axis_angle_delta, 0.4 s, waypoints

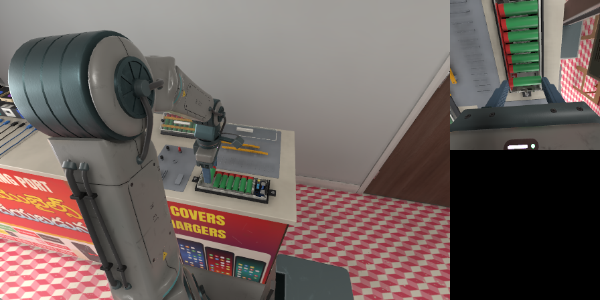R 90 -384 57, 0 1 -100, 0 100 1, 64. Base. Head -77 42. Camera -58 69 583, 16 -72 -68, -98 -22 0

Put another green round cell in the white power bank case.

position: 0.0 0.0 -1.0; rotation: -0.50 -0.03 -0.86 0.7; gripper: 5.0
base: 0.0 0.0 0.0
